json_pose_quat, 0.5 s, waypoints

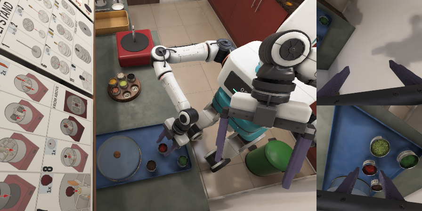R 496 -45 65, 42 0 -91, 0 100 0, 64. L 427 190 487, 37 54 -76, -47 81 35, 128. Base. Camera 649 134 884, -27 -42 -86, -86 52 2
{"right": {"position": [0.496, -0.045, 0.065], "rotation": [0.216, 0.001, 0.976, -0.001], "gripper": 0.064}, "left": {"position": [0.427, 0.190, 0.487], "rotation": [0.251, -0.192, 0.917, 0.242], "gripper": 0.128}, "base": [0.000, 0.000, 0.000]}

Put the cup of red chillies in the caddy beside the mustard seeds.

{"right": {"position": [0.496, -0.044, 0.044], "rotation": [0.217, 0.001, 0.976, -0.001], "gripper": 0.024}}
